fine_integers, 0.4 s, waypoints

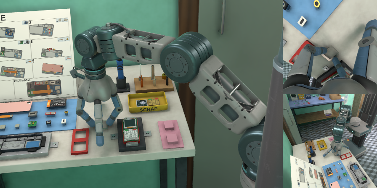R 601 314 20, 0 0 -100, -17 -99 0, 30, tips 0 -25 157, 124 0 138, 0 25 158, -124 0 138. Base. Camera -378 407 705, 83 -19 -52, -25 -97 -4
60125,31420,1953,-31283,2609,56,3031,0,-2473,15741,12378,0,13838,0,2457,15757,-12423,0,13780,0,0,0

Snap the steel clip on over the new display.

60141,31413,1973,-31279,2611,50,2107,0,-1973,15741,12375,0,13776,0,1957,15757,-12378,0,13858,19,0,0
